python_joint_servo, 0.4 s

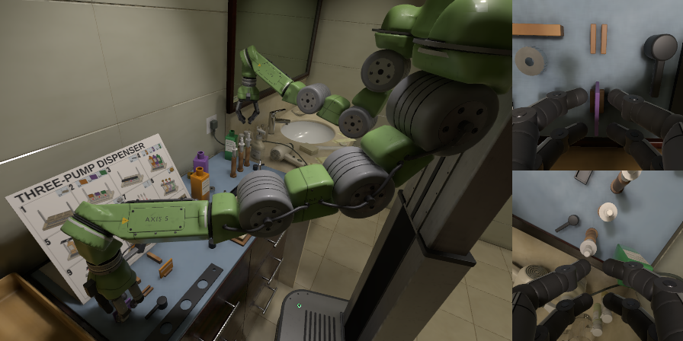R joints 25 12 77 25 119 149 80, 535 -407 239, 0 0 -100, 97 25 0, 10, tips 18 -13 147, 18 12 146, -18 12 146, -18 -13 146. L joints 19 36 26 26 34 -106 -1, 619 381 50, 0 0 -100, -96 27 0, 18, tips 18 17 147, 18 -17 147, -18 -17 146, -18 17 146. Torso joints 771. Base. Camera 287 656 650, 15 -84 -52, -97 -22 8
right.servo_j([0.435, 0.207, 1.341, 0.430, 2.076, 2.606, 1.388])
right.gripper.move(0.010)
right.move_thumb(0.018, -0.013, 0.147)
right.move_index(0.018, 0.012, 0.146)
right.move_middle(-0.018, 0.012, 0.146)
right.move_ring(-0.018, -0.013, 0.146)
left.servo_j([0.331, 0.625, 0.446, 0.459, 0.591, -1.852, -0.021])
left.gripper.move(0.018)
left.move_thumb(0.018, 0.017, 0.147)
left.move_index(0.018, -0.017, 0.147)
left.move_middle(-0.018, -0.017, 0.146)
left.move_ring(-0.018, 0.017, 0.146)
torso.move(0.771)
base.move(0.000, 0.000, 0.000)

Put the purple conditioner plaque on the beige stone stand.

right.move_index(0.018, 0.013, 0.147)
right.move_middle(-0.018, 0.013, 0.146)
left.servo_j([0.331, 0.626, 0.445, 0.458, 0.591, -1.852, -0.021])
left.gripper.move(0.007)
left.move_thumb(0.018, 0.011, 0.147)
left.move_index(0.018, -0.012, 0.147)
left.move_middle(-0.018, -0.013, 0.146)
left.move_ring(-0.018, 0.013, 0.146)
